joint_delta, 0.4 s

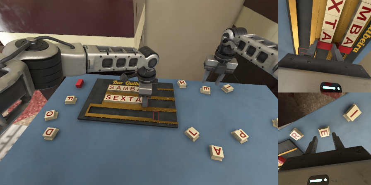R joints 76 34 -74 46 -104 88 27, 585 -337 67, 0 0 -100, -28 -96 0, 48. L joints 86 1 -106 62 94 -74 -35, 497 -27 35, 0 0 -100, 99 -10 0, 45. Torso joints 415. Base. Head 0 46. Camera 118 0 470, 70 0 -72, 0 -100 0

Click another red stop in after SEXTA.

R501499500498500501499500 L497502500503499501501489 B500500500
